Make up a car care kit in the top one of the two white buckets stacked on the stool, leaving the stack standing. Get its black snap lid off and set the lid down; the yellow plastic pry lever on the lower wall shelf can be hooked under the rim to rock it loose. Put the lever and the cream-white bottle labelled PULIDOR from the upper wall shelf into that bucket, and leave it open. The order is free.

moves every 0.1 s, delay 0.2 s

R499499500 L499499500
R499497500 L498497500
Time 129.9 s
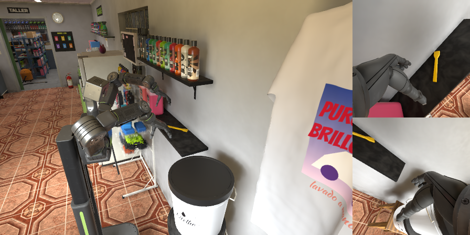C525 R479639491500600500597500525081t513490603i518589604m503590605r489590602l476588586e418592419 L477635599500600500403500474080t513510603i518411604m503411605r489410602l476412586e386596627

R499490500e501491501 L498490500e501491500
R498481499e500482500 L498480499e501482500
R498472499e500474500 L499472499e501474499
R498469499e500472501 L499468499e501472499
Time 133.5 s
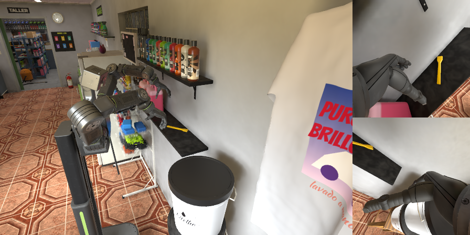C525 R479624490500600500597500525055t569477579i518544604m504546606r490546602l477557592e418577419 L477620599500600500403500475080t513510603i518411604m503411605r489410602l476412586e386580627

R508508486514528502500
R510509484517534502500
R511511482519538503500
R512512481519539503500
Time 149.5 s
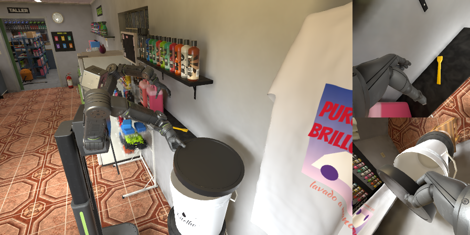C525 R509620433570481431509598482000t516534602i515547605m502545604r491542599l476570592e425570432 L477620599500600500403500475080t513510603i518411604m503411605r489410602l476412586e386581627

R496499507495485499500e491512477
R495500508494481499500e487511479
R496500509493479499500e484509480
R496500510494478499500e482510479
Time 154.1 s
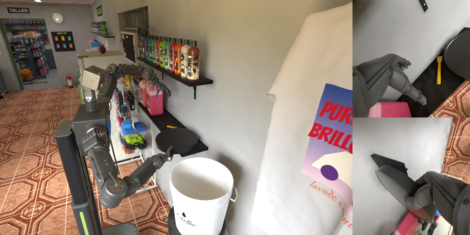C525 R494674514532463587528592528006t516530602i515550604m502547604r491544598l476572592e436656406 L477620599500600500403500474080t513510603i518411604m503411605r489410602l476412586e386581627

R498503500t497476502i502518501m499517502r499517503l501511495
R498502500t498481500i502516500m500513501r499518502l500509496
R498502500t499491500i502510500m500512500l500505497
R498502499t500498500m502508500r500508500
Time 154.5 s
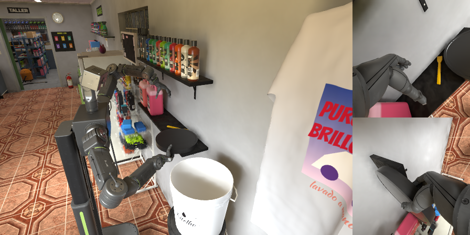C525 R494675514532463587528592528044t513510604i516567606m501564605r490562602l477584588e436656406 L477620599500600500403500475080t513510603i518411604m503411605r489410602l476412586e386581627

R494501493r500505500
R491500486l500501499
R487499479l500501500
R485499476l499500500
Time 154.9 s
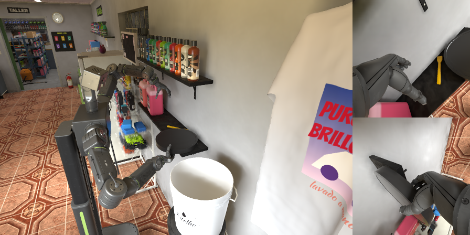C525 R493676513532463587528592528057t513505604i517574606m503574605r490573602l477585587e435656406 L477620599500600500403500475080t513510603i518411604m503411605r489410602l476412586e386581627

R486500477l499499500
R488500481l500498501
R492500488l500497502
Rl500498501
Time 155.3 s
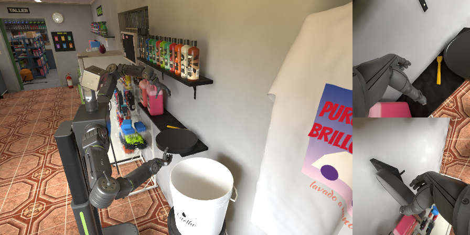C525 R489676505532464587528592528057t513505604i517574606m503574605r490574602l476584588e430650401 L477620599500600500403500475080t513510603i518411604m503411605r489410602l476412586e386581627

Rl500496502
Rl500496502
Rl500497501
Rl500497501
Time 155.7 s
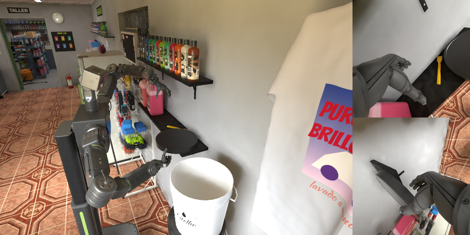C525 R488676503532463587528592528057t513505604i517574606m503574605r490574602l477580590e427647400 L477620599500600500403500474080t513510603i518411604m503411605r489410602l476412586e386581627

Rm500499500
Rt500497500i499504500m500489497r500494499l500498501
Rt500491500i497510500m501471483r500477491l502486502
Rt500487500i496513499m501467468r501462472l505463492
R498499500t500488499i497510498m501477466r502469461l506458471
Rr502485468l503476460
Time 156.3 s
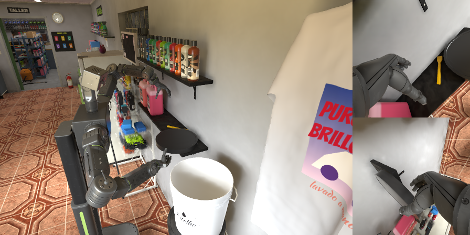C525 R488676503532463587528592528056t513501604i516579606m504559600r489564600l477572592e427647400 L477620599500600500403500474080t513510603i518411604m503411605r489410602l476412586e386581627

Rr501497484l501494471
Rm500499495r500500496l500501488
Rm500500496r500500496l500501495
Rr500501497
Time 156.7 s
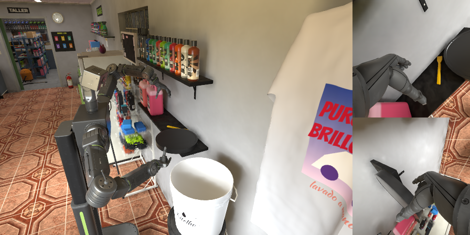C525 R488676503532463587528592528061t513490603i513589604m505536567r492533560l482532555e427647400 L477620599500600500403500474080t513510603i518411604m503411605r489410602l476412586e386581627

Rl500500498
Rr500500499
hold
hold
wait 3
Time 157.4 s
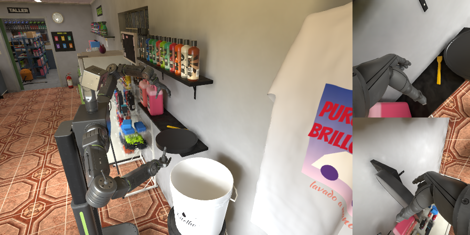C525 R488676503532463587528592528061t513489603i513589604m505536563r492534556l482533550e427647400 L477620599500600500403500474080t513510603i518411604m503411605r489410602l476412586e386581627

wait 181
R505497498496499496500t500504501i500496501
R512494496491499492500t500511501i500489501
R520491494486500487500t500516501i500485501
R524489492483500484500i499487500
R529487493480499480500t499512500i499487500
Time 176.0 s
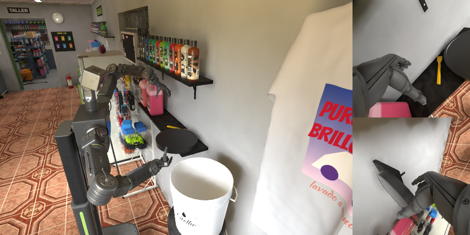C525 R490675502529467590533592523049t513497605i513580605m505536563r492534556l482533550e429645400 L477620599500600500403500474080t513510603i518411604m503411605r489410602l476412586e386581627

R536483497476498476500t500513500i500488500
R543480503472496472500t500505500i500497500r500500499
R547478512470493469500t500498500i500499500
R547476521470491468500t500501500i500497500
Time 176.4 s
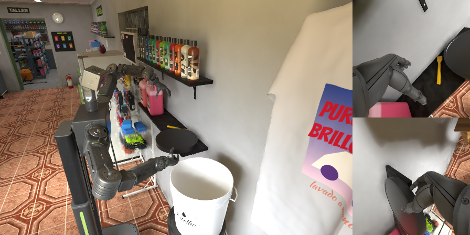C525 R501672500522483596554584502025t513513605i513564605m505536563r492534556l482533550e433639401 L477620599500600500403500474080t513510603i518411604m503411605r489410602l476412586e386581627

R544476531471488468500t500503500
R539477539471486468500t500505500
R531479546472483469500t500502500i500498500
R523481553472481470500t500506499i500493499m500501499l500500499
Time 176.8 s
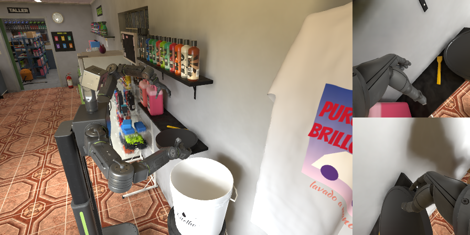C525 R517665507509512599581556485023t513514605i513562605m505536563r492534555l482533550e445637408 L477620599500600500403500474080t513510603i518411604m503411605r489410602l476412586e386581627

R514484560472479471500t500501500i499500500m500501500l501500500
R505487565473478472500t500501500i500501500r500500501
R495491568474476474500l500500501e534476557
R486494570475475476500e529476558
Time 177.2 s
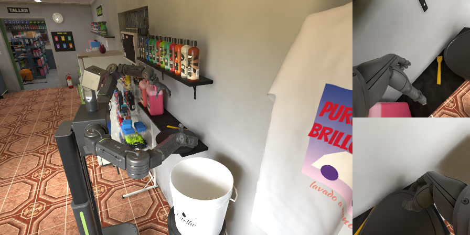C525 R525661525497544590598521493018t513518604i513560605m505537562r492534555l482533550e460633422 L477620599500600500403500474080t513510603i518411604m503411605r489410602l476412586e386581627

R479497569475474478500e524474560
R473499568476473479500e519476561
R468501565477473480500e514475563
R464502564477472481500e509477564
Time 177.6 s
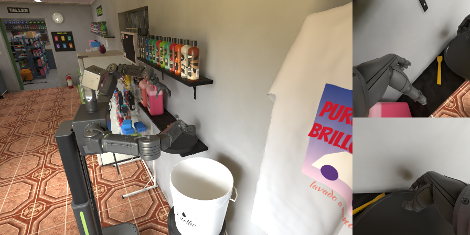C525 R520660548488570570598495521019t513517604i513561605m505537562r492534556l482533550e470625441 L477620599500600500403500474080t513510603i518411604m503411605r489410602l476412586e386580627

R461503561478472483500
R459503560478471483500
R457504558478471483500
R456505556478470483500
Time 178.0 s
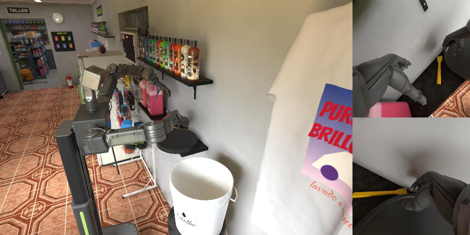C525 R509662569487589544583486554019t513517604i513561605m505537562r492534556l482533550e474617462 L477620599500600500403500474080t513510603i518411604m503411605r489410602l476412586e386580627

R457505552479471485500
R461504546481474486500
R468503535485479489500
R477502523490485492500
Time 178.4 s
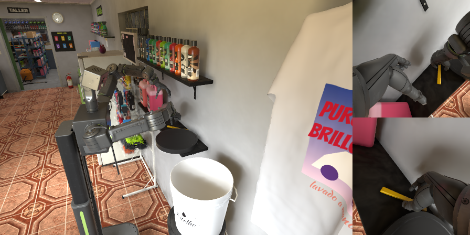C525 R495664588494599515557491582019t513517604i513561605m505537562r492534556l482533550e472613485 L477620599500600500403500474080t513510603i518411604m503411605r489410602l476412586e386580627

R487500511495492496500
hold
R498499499
hold
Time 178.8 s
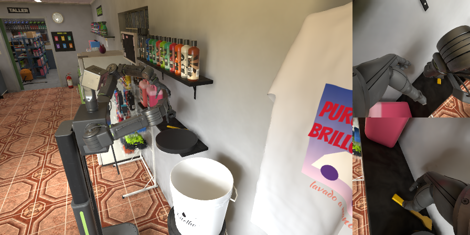C525 R488665596501600503542497591019t513517604i513561605m505537562r492534556l482533550e468613498 L477620600500600500403500474080t513510603i518411604m503411605r489410602l476412586e386580627

hold
hold
hold
hold
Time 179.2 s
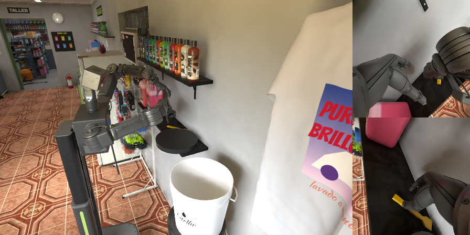C525 R488665596501600503542497591019t513517604i513561605m505537562r492534556l482533550e468613499 L477620599500600500403500474080t513510603i518411604m503411605r489410602l476412586e386580627

R500499497
hold
hold
hold
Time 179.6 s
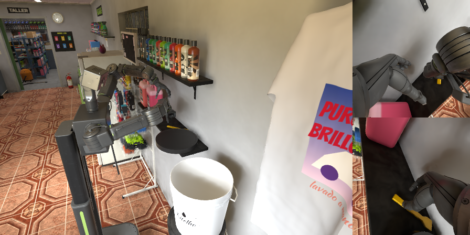C525 R488665596501600503542497591019t513517604i513561605m505537562r492534556l482533550e468613499 L477620599500600500403500474080t513510603i518411604m503411605r489410602l476412586e386580627

R499508499e503513501
R499517500500501500500e504522502
R499525500500502500500e505530502
R499527500e504531502
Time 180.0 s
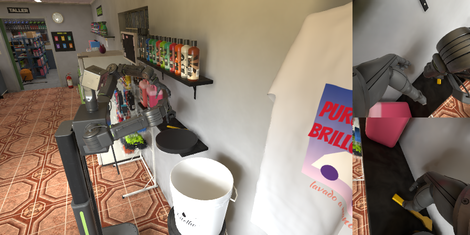C525 R488666596501600503542497591019t513517604i513561605m505537562r492534556l482533550e468614499 L477620599500600500403500475080t513510603i518411604m503411605r489410602l476412586e386580627

R499525499e503526502
R499520498500501500500e502522501
R499512498
hold
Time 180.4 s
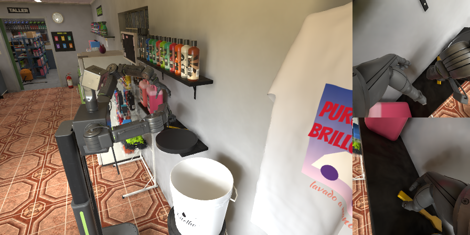C525 R488675596501600503543497590019t513517604i513561605m505537562r492534556l482533550e469623499 L477620599500600500403500475080t513510603i518411604m503411605r489410602l476412586e386580627

hold
R499502499
hold
hold
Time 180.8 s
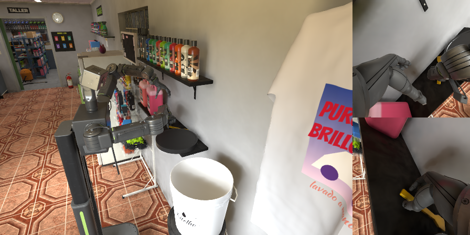C525 R488677596501600502544497590019t512518604i513561605m505537562r492534556l482533550e470626499 L477620599500600500403500475080t513510603i518411604m503411605r489410602l476412586e386580627

Rt501505500i500496500
hold
Ri500496500e500505499
Rt501505500i500496500
Rt501505500i500496500
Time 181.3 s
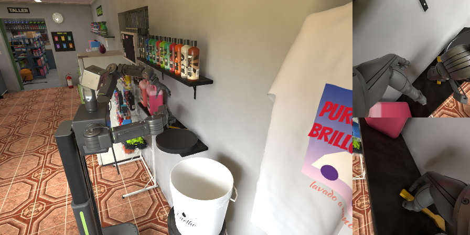C525 R488677596501600502544498590017t512519604i513558605m505537562r492534556l482533550e470626499 L477620599500600500403500475080t513510603i518411604m503411605r489410602l476412586e386580627

Rt501506500i500496500
R500502500i500495500
Rt500507499i500495500
Rt500508499i500495500
